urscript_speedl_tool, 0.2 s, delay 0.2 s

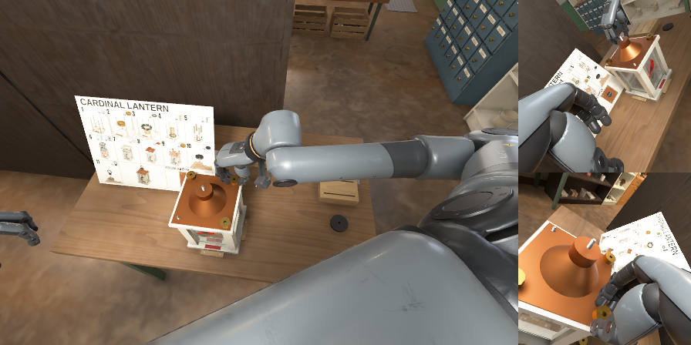R -64 528 318, 0 100 -1, -94 0 34, 15, tips 17 31 123, 25 62 124, 6 63 125, -13 41 57. L -434 426 111, 0 100 -1, -60 -1 -80, 45, tips 17 -16 123, 26 -77 125, 6 -77 125, -13 -40 66. Base. Head -23 57. Camera 1594, 0 84 54, 100 0 0

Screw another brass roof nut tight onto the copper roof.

speedl(in_tool([-0.005, 0.005, 0.001, -0.01, 0.01, 1.93]), a=5) # right
rq_move(252) # right
set_thumb([0.000, 0.000, 0.000]) # right
set_index([0.000, 0.000, 0.000]) # right
set_middle([0.000, 0.000, 0.000]) # right
set_ring([0.000, 0.000, 0.000]) # right
speedl(in_tool([0.000, 0.000, 0.000, 0.00, 0.00, 0.00]), a=5) # left
rq_move(137) # left
set_thumb([0.000, 0.000, 0.000]) # left
set_index([0.000, 0.000, 0.000]) # left
set_middle([0.000, 0.000, 0.000]) # left
set_ring([0.000, 0.000, 0.000]) # left
set_base([0.000, 0.000, 0.00])
set_head([0.00, 0.00])
